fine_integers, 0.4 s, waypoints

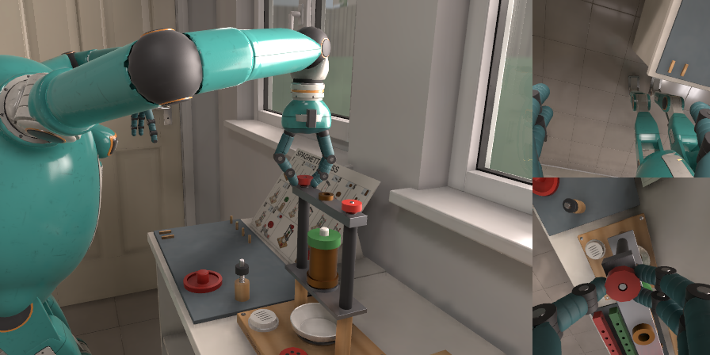R 410 -476 304, -1 0 -100, 89 -45 -1, 21, tips 0 -19 145, 12 20 147, -12 17 146. L 358 234 288, 0 0 -100, 0 -100 0, 126, tips 0 75 145, 12 -74 147, -12 -74 147. Base. Camera -100 -1084 521, 55 79 -27, 82 -57 1
40957,-47587,30352,-26710,-16513,162,2055,0,-1930,14495,1152,1985,14658,-1151,1684,14605,35754,23414,28758,31375,30,13,12610,0,7514,14545,1151,-7406,14654,-1152,-7406,14654,0,0,0

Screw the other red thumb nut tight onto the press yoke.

41157,-47421,30430,-31253,-3152,96,526,0,559,13197,1151,-230,13751,-1151,-219,13804,35764,23427,28747,31373,31,9,12610,0,7514,14545,1152,-7408,14653,-1151,-7408,14653,1,-1,-1
